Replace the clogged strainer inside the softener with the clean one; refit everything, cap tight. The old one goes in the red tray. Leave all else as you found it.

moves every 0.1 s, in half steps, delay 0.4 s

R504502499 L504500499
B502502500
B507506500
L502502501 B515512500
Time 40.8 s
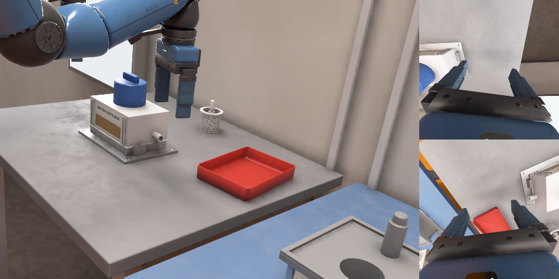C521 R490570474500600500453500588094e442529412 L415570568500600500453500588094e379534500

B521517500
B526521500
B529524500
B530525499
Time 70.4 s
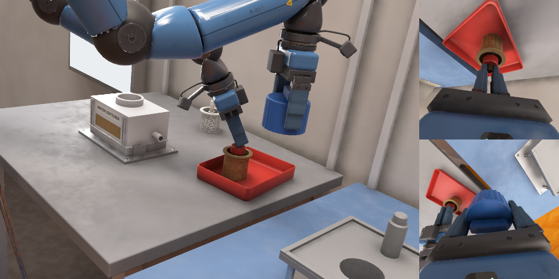C521 R543562453500600500513500401083e471526425 L530592496546588505489500599028e425526498

L499506498
L499512498
L500514500
L500512500
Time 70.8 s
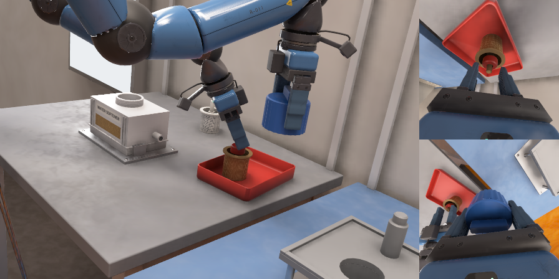C521 R543563453500600500513500401083e471526425 L530592496546588505489500599046e425526498

hold
L500502500
L500500500499500498460
L498498501499500498460
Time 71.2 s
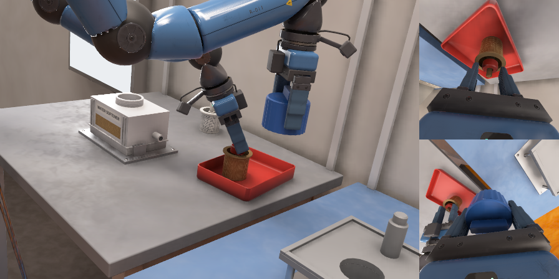C521 R543562453500600500513500401083e471526425 L530595496546588505489500599046e425525498

L498498501500500500460
hold
hold
L500500500500500500468
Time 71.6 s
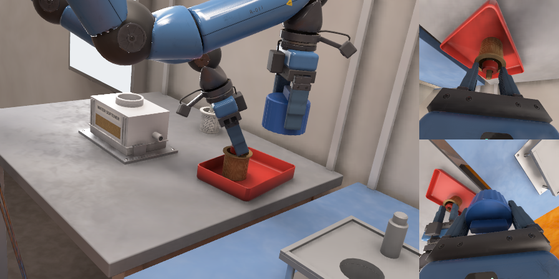C521 R543563453500600500513500401083e471526425 L530595496547588505489500599046e425526498

L500498500
L500484500
L500468500
L499452502
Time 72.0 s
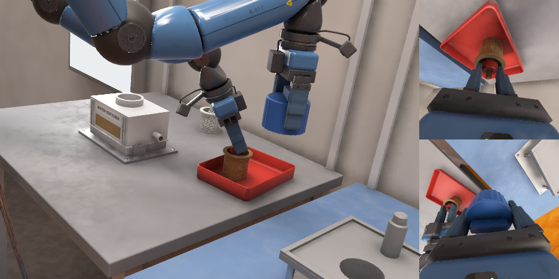C521 R543562453500600500513500401083e471526425 L530595496547588505489500599032e425525498

L496442507
L492458529500498500500
L489482557500496500500
L486496581500494500500
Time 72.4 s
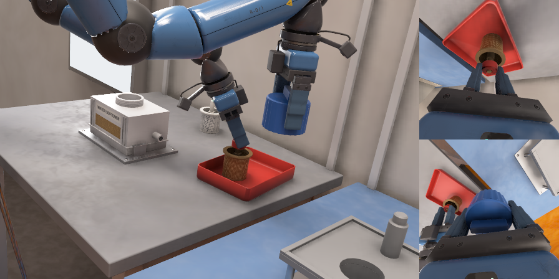C521 R543563453500600500513500401083e472526425 L531589496547588505489500599032e424526498

L484500594500492500500
L481502601500492500500
L481502601500492500500
L481502599500492500500
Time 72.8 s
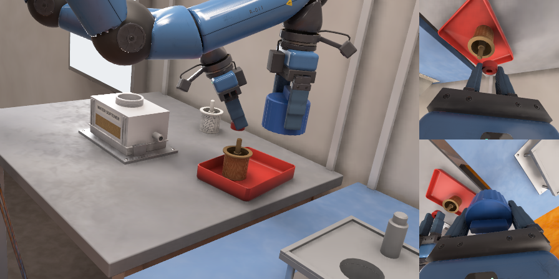C521 R543562453500600500513500401083e471526425 L528583507547588506486500599032e421528503

L481502599502492499500
L479502602502492499500
L481502601500492500500
L481502601500492500500
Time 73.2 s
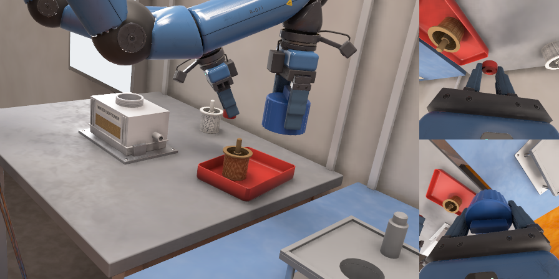C521 R543562453500600500513500401083e471526425 L524584530546588509481501598032e419529510

L481502599501490502500
L482500597500492500500
L482500589500492500500
L487500568
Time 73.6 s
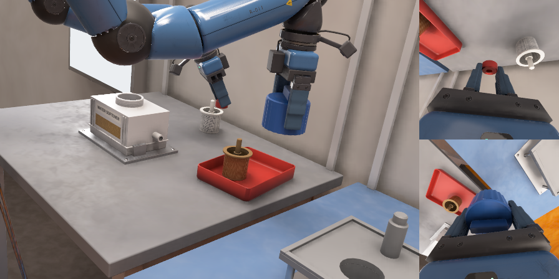C521 R543562453500600500513500401083e471526425 L520585552546588512475500597032e418528518

L491500542502496499500
L497498520502498499500
hold
L499498498
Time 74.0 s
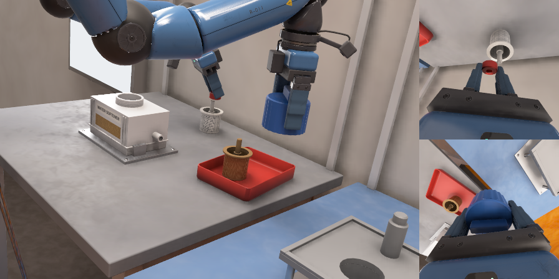C521 R543562453500600500513500401083e471526425 L517585571545588514470500595032e420525526

hold
hold
hold
L502508501
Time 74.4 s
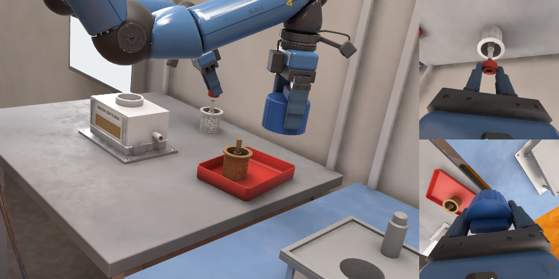C521 R543563453500600500513500401083e471526425 L516585574545588515469500595032e420524527

L504518501
L502520499
L500520500
L500528500
L500540500
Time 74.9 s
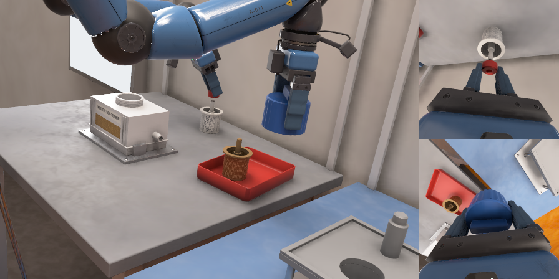C521 R543562453500600500513500401083e471526425 L517586574545588515469500595032e421524527

L500532500
L500524500500500500514
L500512500500500500510
hold
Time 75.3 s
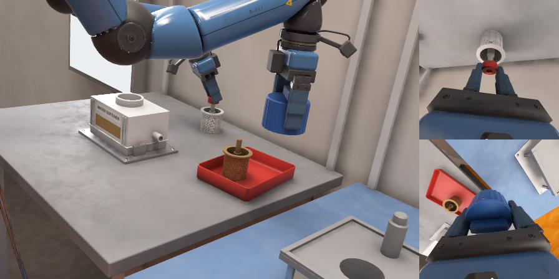C521 R543562453500600500513500401083e471526425 L517592574545588515469500595032e423523528

L498502499
hold
hold
L500498500
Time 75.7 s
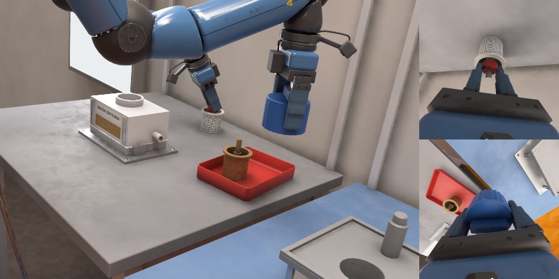C521 R543562453500600500513500401083e471526425 L517596574545588515469500595032e424522528

L498490501
L496484499
L495482497
L497482497
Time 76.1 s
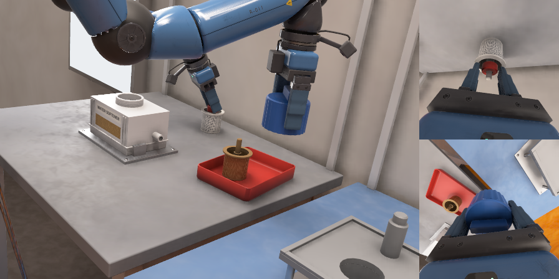C521 R543563453500600500513500401083e471526425 L517597574545588515469500595042e423522528

hold
L500496500
hold
L500498500500500500460
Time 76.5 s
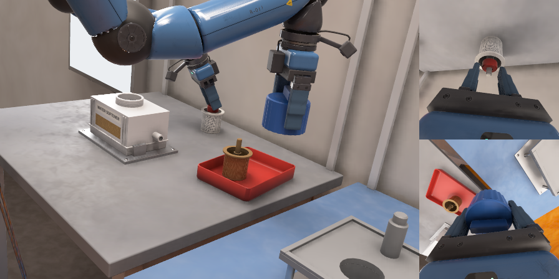C521 R543562453500600500513500401083e472526425 L516594573545588515469500595042e422523527

L500498500500500500460
L500498500500500500460
L498500501500500500460
hold
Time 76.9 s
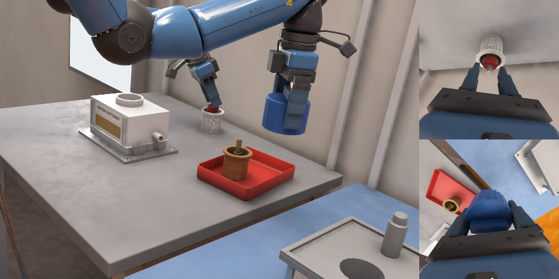C521 R543563453500600500513500401083e471526425 L516593573545588515469500595042e422524527

hold
L499496498
L499482498
L500462500
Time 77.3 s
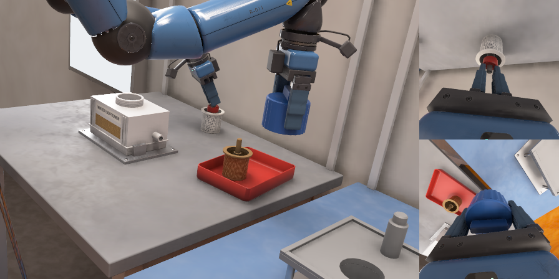C521 R543562453500600500513500401083e471526425 L516593573545588515469500595011e422523527

L495434497
L490410493
L479402483
L465406473
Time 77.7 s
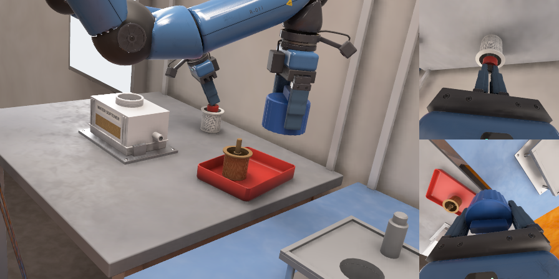C521 R543563453500600500513500401083e471526425 L516590573545588515469500595011e421524527

L447420459
L431438449
L421460442
L415478437
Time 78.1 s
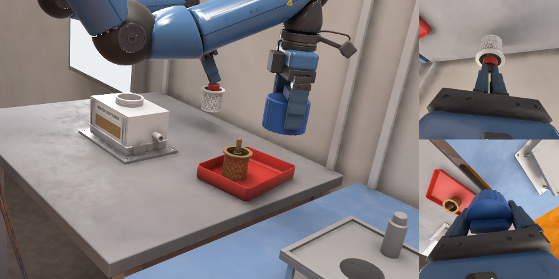C521 R543563453500600500513500401083e472526425 L513571571545588515469500595011e416528524

L413492436
L412498434
L412502434
L415502435
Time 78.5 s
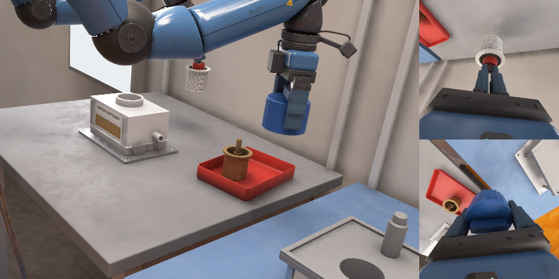C521 R543563453500600500513500401083e472526425 L498559559545588515469500595011e402535515

L415502435
L420502440
L439502455
L461500472
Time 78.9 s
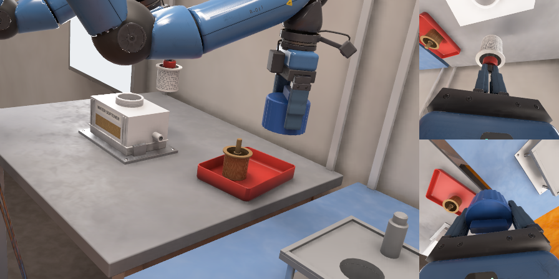C521 R543562453500600500513500401083e472526425 L479558545545588515469500595010e383540505

L482500487
hold
hold
hold
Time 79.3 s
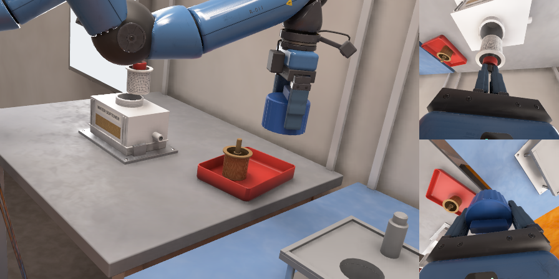C521 R543562453500600500513500401083e472526425 L463558534545588515469500595010e368540499

L495510497
L491522496
L493530498
L498538499
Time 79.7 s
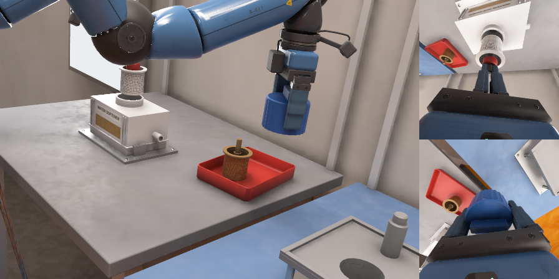C521 R543563453500600500513500401083e471526425 L462559533544588515469500595010e368540499

L500554500
L500562500
L500548500
L498530499500500500535
